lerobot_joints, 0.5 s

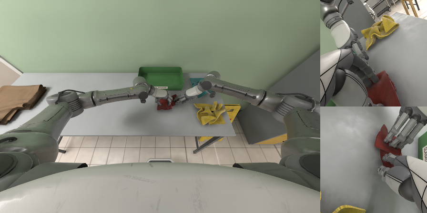R joints 44 55 -61 104 81 -59 -38, 567 -221 810, -1 -17 -98, 5 98 -17, 40, tips 30 105 101, 29 155 105, 4 168 107, -19 157 106. L joints 49 37 -70 105 71 -40 -18, 547 -28 828, 1 -16 -99, -7 98 -16, 41, tips 14 -22 134, 25 -80 135, 6 -80 135, -12 -80 131. Torso joints 769. Base. Head 0 57. Camera 125 -1 1454, 54 0 -84, 0 -100 0
{"right_j1.pos": 43.9, "right_j2.pos": 54.6, "right_j3.pos": -61.0, "right_j4.pos": 103.8, "right_j5.pos": 81.3, "right_j6.pos": -58.8, "right_j7.pos": -37.8, "right_grip.pos": 39, "right_thumb_x.pos": 30.5, "right_thumb_y.pos": 104.7, "right_thumb_z.pos": 101.0, "right_index_x.pos": 28.6, "right_index_y.pos": 154.9, "right_index_z.pos": 104.6, "right_middle_x.pos": 4.4, "right_middle_y.pos": 167.8, "right_middle_z.pos": 106.7, "right_ring_x.pos": -18.8, "right_ring_y.pos": 156.7, "right_ring_z.pos": 105.6, "left_j1.pos": 49.3, "left_j2.pos": 36.9, "left_j3.pos": -70.1, "left_j4.pos": 104.6, "left_j5.pos": 70.7, "left_j6.pos": -40.2, "left_j7.pos": -17.7, "left_grip.pos": 40, "left_thumb_x.pos": 13.9, "left_thumb_y.pos": -22.3, "left_thumb_z.pos": 133.9, "left_index_x.pos": 24.6, "left_index_y.pos": -80.1, "left_index_z.pos": 135.2, "left_middle_x.pos": 6.1, "left_middle_y.pos": -79.9, "left_middle_z.pos": 135.1, "left_ring_x.pos": -11.8, "left_ring_y.pos": -80.4, "left_ring_z.pos": 131.4, "t1.pos": 769.2, "forward.pos": 0.0, "left.pos": 0.0, "turn_left.pos": 0.0, "pan.pos": 0.0, "tilt.pos": 57.2}

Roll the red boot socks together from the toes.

{"right_j1.pos": 44.0, "right_j2.pos": 54.0, "right_j3.pos": -61.5, "right_j4.pos": 103.1, "right_j5.pos": 80.7, "right_j6.pos": -59.0, "right_j7.pos": -37.7, "right_grip.pos": 37, "right_thumb_x.pos": 30.2, "right_thumb_y.pos": 103.8, "right_thumb_z.pos": 101.8, "right_index_x.pos": 28.5, "right_index_y.pos": 154.9, "right_index_z.pos": 104.6, "right_middle_x.pos": 5.5, "right_middle_y.pos": 162.5, "right_middle_z.pos": 113.3, "right_ring_x.pos": -18.9, "right_ring_y.pos": 156.7, "right_ring_z.pos": 105.7, "left_j1.pos": 49.3, "left_j2.pos": 36.7, "left_j3.pos": -70.3, "left_j4.pos": 103.8, "left_j5.pos": 71.7, "left_j6.pos": -40.1, "left_j7.pos": -18.5, "left_grip.pos": 40, "left_thumb_x.pos": 14.2, "left_thumb_y.pos": -21.6, "left_thumb_z.pos": 133.8, "left_index_x.pos": 24.6, "left_index_y.pos": -79.1, "left_index_z.pos": 135.2, "left_middle_x.pos": 7.1, "left_middle_y.pos": -80.0, "left_middle_z.pos": 135.2, "left_ring_x.pos": -11.7, "left_ring_y.pos": -80.6, "left_ring_z.pos": 131.4, "t1.pos": 768.6, "forward.pos": 0.0, "left.pos": 0.0, "turn_left.pos": 0.0, "pan.pos": 0.1, "tilt.pos": 57.2}
